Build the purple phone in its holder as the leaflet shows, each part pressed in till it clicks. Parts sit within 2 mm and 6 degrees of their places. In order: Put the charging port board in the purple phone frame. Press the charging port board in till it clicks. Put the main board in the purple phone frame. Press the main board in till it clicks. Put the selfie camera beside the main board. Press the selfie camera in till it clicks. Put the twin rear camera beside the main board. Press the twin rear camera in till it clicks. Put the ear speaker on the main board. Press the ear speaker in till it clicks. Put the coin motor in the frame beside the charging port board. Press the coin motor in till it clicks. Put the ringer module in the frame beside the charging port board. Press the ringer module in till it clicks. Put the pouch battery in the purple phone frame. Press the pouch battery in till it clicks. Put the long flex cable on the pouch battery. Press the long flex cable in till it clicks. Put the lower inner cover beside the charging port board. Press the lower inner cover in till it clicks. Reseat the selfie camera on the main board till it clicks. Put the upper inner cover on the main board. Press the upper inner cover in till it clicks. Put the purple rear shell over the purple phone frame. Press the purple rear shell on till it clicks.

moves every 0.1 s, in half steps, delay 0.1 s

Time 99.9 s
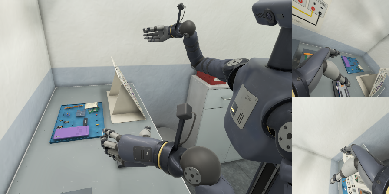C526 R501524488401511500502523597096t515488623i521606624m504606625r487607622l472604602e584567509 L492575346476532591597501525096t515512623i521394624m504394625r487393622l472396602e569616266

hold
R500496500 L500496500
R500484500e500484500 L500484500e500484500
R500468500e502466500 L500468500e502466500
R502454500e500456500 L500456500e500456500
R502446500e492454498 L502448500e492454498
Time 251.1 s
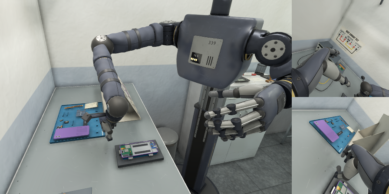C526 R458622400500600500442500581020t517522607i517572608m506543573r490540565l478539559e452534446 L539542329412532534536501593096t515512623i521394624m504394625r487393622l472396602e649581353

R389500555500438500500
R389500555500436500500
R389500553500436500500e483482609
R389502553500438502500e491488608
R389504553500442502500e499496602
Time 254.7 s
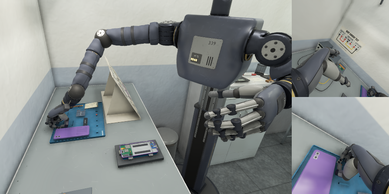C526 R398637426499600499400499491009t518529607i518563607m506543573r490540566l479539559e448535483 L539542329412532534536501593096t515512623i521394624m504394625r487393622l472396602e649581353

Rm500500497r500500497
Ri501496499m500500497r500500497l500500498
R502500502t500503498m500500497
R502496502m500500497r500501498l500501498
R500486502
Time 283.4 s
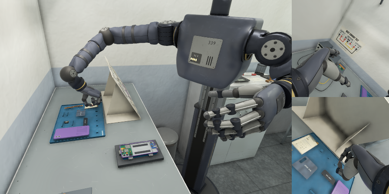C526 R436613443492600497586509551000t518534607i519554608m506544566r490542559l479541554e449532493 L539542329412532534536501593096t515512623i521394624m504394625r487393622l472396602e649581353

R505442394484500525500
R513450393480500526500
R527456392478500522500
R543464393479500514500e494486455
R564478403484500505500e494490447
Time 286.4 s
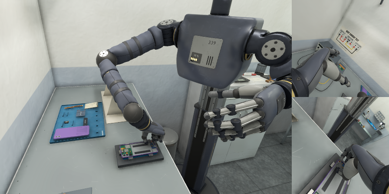C526 R514631399501600500586499552000t518535607i519554609m506544566r490542559l479541554e458553445 L539542329412532534536501593096t515512623i521394624m504394625r487393622l472396602e649581353

Rt500502499i500498499
Rt499500500i500499500
R500500500t500498500i500502500
Rt500497500i499503500
Rt500495500i499505500
Rt500497500i499505500
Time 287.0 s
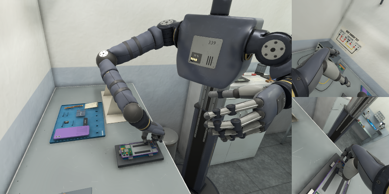C526 R514631399501600500586499552003t518532607i518557608m506544566r490542559l479541554e458553445 L539542329412532534536501593096t515512623i521394624m504394625r487393622l472396602e649581353

Rt500499500i499504500
Ri499503500
R500498500i500501500
R500494500t500501500i500502500m500499503r500500502l500500502
R502490498i500501500m500499505l500498503
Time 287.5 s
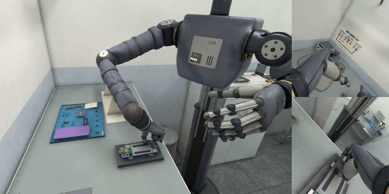C526 R514630399501600500586499552006t517531607i518561608m506544566r490542559l479541554e458553445 L539542329412532534536501593096t515512623i521394624m504394625r487393622l472396602e649581353

R502488496m500500506
R503490494i500500499m500500505r500500502l501499503
R502496496t500501499m500500502r500500502
Rm500500502
Rr500500502l500500502
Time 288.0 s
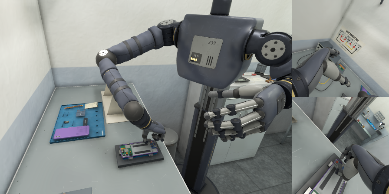C526 R515629398500600500586500552005t518532606i518562608m506543573r490542563l479539558e458552445 L539542329412532534536501593096t515512623i521394624m504394625r487393622l472396602e649581353

Rr500500502
R504502504498500504500t500497500i500502500
R509506511493500511500r500499501
R511508513488500519500r500499501
R511510515486500521500
R509510511491500515500r500499501
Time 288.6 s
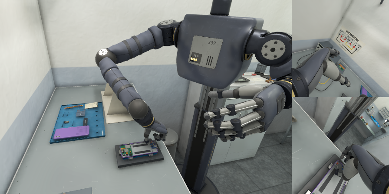C526 R516630400490599494585511552009t518530606i518564608m506544574r490541565l478539560e457551445 L539542329412532534536501593096t515512623i521394624m504394625r487393622l472396602e649581353

R503508506495500508500
R500508500
R500510500
R500510500
R500514502
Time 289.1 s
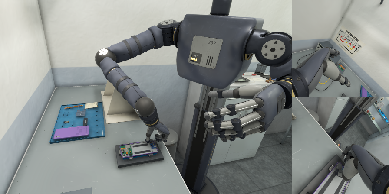C526 R517632401485598490584518551009t518530605i518564608m506544574r490540566l478539560e458551445 L539542329412532534536501593096t515512623i521394624m504394625r487393622l472396602e649580353

R502516502
R502516502t500499503
R502516504
R504516504t499498504
Rt499497505
hold
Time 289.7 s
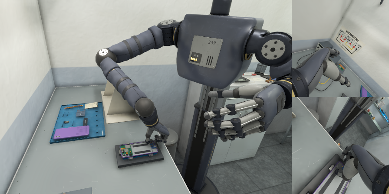C526 R517633401485598490584519551008t518530604i518564608m506544574r490540566l478539560e458551445 L539542329412532534536501593096t515512623i521394624m504394625r487393622l472396602e649581353

Rt499497506
hold
Rt498497506
Rt498496506
Rt498496507
hold
R500518502
hold
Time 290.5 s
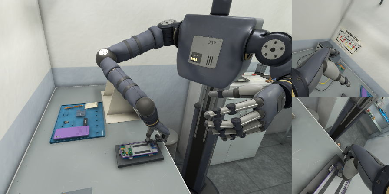C526 R517633401484598490584519551009t518529606i518564608m506544574r490540566l478539560e458551445 L539542330412532534536501593096t515512623i521394624m504394625r487393622l472396602e649581353

R496512500t498492507i499505500
R488488499500498498500t498491507
R472462498498494500500t498489506
R438446499490488499500t499494501
R409448502482480502500t501502496
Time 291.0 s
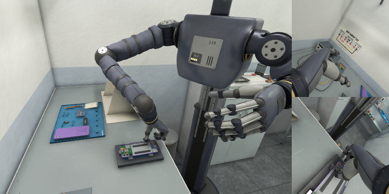C526 R513627401485598487582520553021t516520612i517569608m506544574r490540566l478539560e454546449 L539542329412532534536501593096t515512623i521394624m504394625r487393622l472396602e649581353

R391462509475474512500t501505495
R383474512472470524500t501504496
R378484514477466536500
R378490514486462545500e489462539
R380494516500458548500e492462517
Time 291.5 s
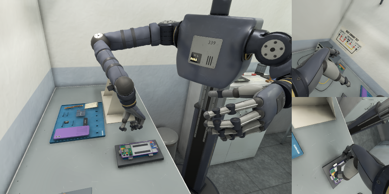C526 R481618403473588461558547566017t517524607i517569608m506544574r490540566l479539560e448535467 L539542329412532534536501593096t515512623i521394624m504394625r487393622l472396602e649580353

R380496522514454545500e496468504
R379498528527456540500e499476494
R381498532533460533500e499476492
R383500536538464525500
R382504544541468514500
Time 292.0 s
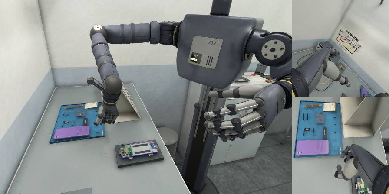C526 R448617410459583462509544589017t517524607i517569608m506544574r490540566l479539560e447527467 L539542329412532534536501593096t515512623i521394624m504394625r487393622l472396602e649581353

R383506552545472494500
R387508559546474476500
R392514567543474462500
R400524572538472457500
R414538573527474464500e503534506
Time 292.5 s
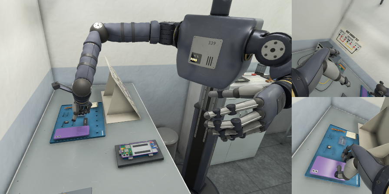C526 R418620427483598490486508599017t517524607i517569608m506544574r490540566l479539560e447528469 L539542329412532534536501593096t515512623i521394624m504394625r487393622l472396602e649581353

R432548568516478475500
R460552549509486487500
R482546523504492496500
R496528504
hold
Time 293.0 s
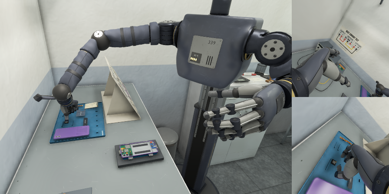C526 R405632440500600500473500596017t517524607i517569608m506544574r490540566l479539560e448536468 L538542329412532534536501593096t515512623i521394624m504394625r487393622l472396602e649580353

hold
hold
R494508499
R490516497
R490522495
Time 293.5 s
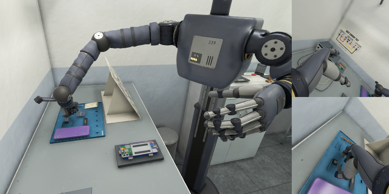C526 R404634440500600500473500596017t517524607i517569608m506544574r490540566l479539560e448538466 L539542329412532534536501593096t515512623i521394624m504394625r487393622l472396602e649580353

R492524495
R496520500
R498512500
hold
Rt500499500
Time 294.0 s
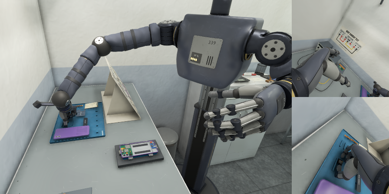C526 R403638439500600500473500596017t517525607i517569607m506544574r490540566l479539560e449541464 L539542329412532534536501593096t515512623i521394624m504394625r487393622l472396602e649580353

R500504500t500502499i500497499m500500499r500500499l500500499
Rt501504499i501495499m500500497r500500497l501500497
hold
Rm500500497r500500497
Rt500503500i500498500m500500497r500500497l501500497
